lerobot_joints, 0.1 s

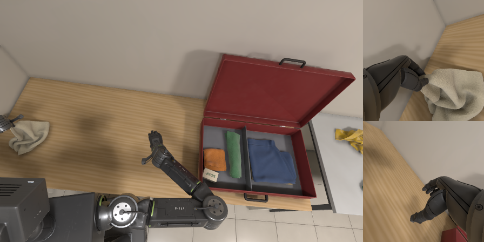R joints 101 105 -123 142 32 -39 52, 389 -322 1003, 23 3 -97, 96 15 23, 66, tips 13 0 105, 18 78 105, 3 79 105, -11 80 102, -23 80 90. L joints 93 57 -120 89 48 -61 98, 579 412 936, 3 2 -100, -70 -71 -4, 0, tips 13 -38 102, 14 -51 105, 3 -49 105, -11 -44 102, -23 -45 92. Torso joints 786. Base. Camera 37 -314 1965, 43 -17 -89, -14 -98 12
{"right_j1.pos": 100.7, "right_j2.pos": 104.9, "right_j3.pos": -122.6, "right_j4.pos": 141.6, "right_j5.pos": 32.1, "right_j6.pos": -39.2, "right_j7.pos": 52.2, "right_grip.pos": 82, "right_thumb_x.pos": 12.6, "right_thumb_y.pos": -0.1, "right_thumb_z.pos": 104.6, "right_index_x.pos": 17.7, "right_index_y.pos": 78.4, "right_index_z.pos": 105.3, "right_middle_x.pos": 3.4, "right_middle_y.pos": 79.0, "right_middle_z.pos": 105.3, "right_ring_x.pos": -10.8, "right_ring_y.pos": 79.5, "right_ring_z.pos": 102.2, "right_little_x.pos": -23.1, "right_little_y.pos": 80.0, "right_little_z.pos": 89.8, "left_j1.pos": 93.1, "left_j2.pos": 57.3, "left_j3.pos": -119.8, "left_j4.pos": 89.0, "left_j5.pos": 47.8, "left_j6.pos": -60.7, "left_j7.pos": 98.4, "left_grip.pos": 0, "left_thumb_x.pos": 13.1, "left_thumb_y.pos": -37.6, "left_thumb_z.pos": 101.6, "left_index_x.pos": 13.6, "left_index_y.pos": -50.7, "left_index_z.pos": 105.3, "left_middle_x.pos": 3.0, "left_middle_y.pos": -49.0, "left_middle_z.pos": 105.0, "left_ring_x.pos": -10.6, "left_ring_y.pos": -43.5, "left_ring_z.pos": 102.0, "left_little_x.pos": -22.9, "left_little_y.pos": -45.2, "left_little_z.pos": 91.6, "t1.pos": 786.1, "forward.pos": 0.0, "left.pos": 0.0, "turn_left.pos": 0.0}

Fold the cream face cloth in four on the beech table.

{"right_j1.pos": 100.7, "right_j2.pos": 104.9, "right_j3.pos": -122.6, "right_j4.pos": 141.6, "right_j5.pos": 32.1, "right_j6.pos": -39.2, "right_j7.pos": 52.2, "right_grip.pos": 82, "right_thumb_x.pos": 12.7, "right_thumb_y.pos": 0.3, "right_thumb_z.pos": 104.8, "right_index_x.pos": 17.6, "right_index_y.pos": 78.1, "right_index_z.pos": 105.1, "right_middle_x.pos": 3.4, "right_middle_y.pos": 78.5, "right_middle_z.pos": 105.3, "right_ring_x.pos": -10.8, "right_ring_y.pos": 79.4, "right_ring_z.pos": 102.3, "right_little_x.pos": -23.0, "right_little_y.pos": 80.1, "right_little_z.pos": 89.8, "left_j1.pos": 97.2, "left_j2.pos": 60.5, "left_j3.pos": -119.9, "left_j4.pos": 96.0, "left_j5.pos": 46.0, "left_j6.pos": -61.3, "left_j7.pos": 94.5, "left_grip.pos": 0, "left_thumb_x.pos": 16.8, "left_thumb_y.pos": -60.2, "left_thumb_z.pos": 88.7, "left_index_x.pos": 16.3, "left_index_y.pos": -32.4, "left_index_z.pos": 98.0, "left_middle_x.pos": 3.9, "left_middle_y.pos": -40.3, "left_middle_z.pos": 100.9, "left_ring_x.pos": -10.6, "left_ring_y.pos": -43.9, "left_ring_z.pos": 102.0, "left_little_x.pos": -22.9, "left_little_y.pos": -45.2, "left_little_z.pos": 91.6, "t1.pos": 786.1, "forward.pos": -0.1, "left.pos": 0.1, "turn_left.pos": 0.0}
